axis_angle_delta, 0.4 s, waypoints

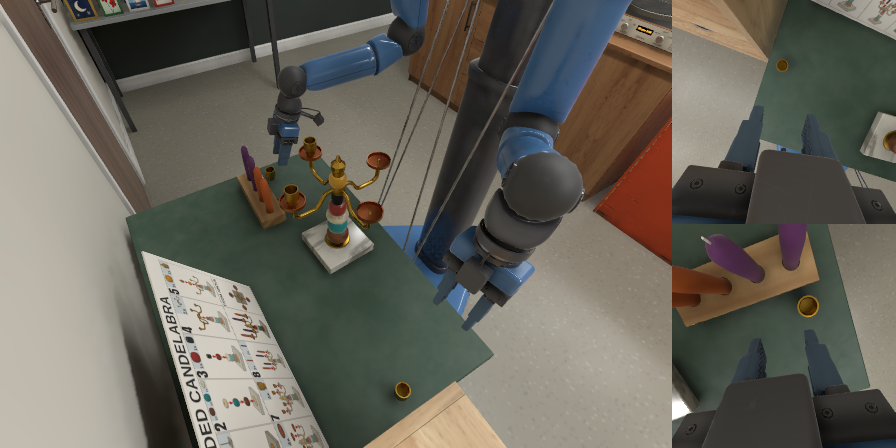R 406 -258 852, 25 -5 -97, -18 -98 1, 43. L 404 404 1031, 25 4 -97, 17 -98 0, 43. Base. Camera 685 518 1519, -33 -55 -77, -86 51 0

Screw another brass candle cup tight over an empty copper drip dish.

right position: -0.1 -0.2 0.0; rotation: 0.93 -0.36 0.04 0.2
left position: -0.1 -0.2 0.1; rotation: 0.18 -0.98 -0.05 0.2
base: 2.4 3.1 0.0
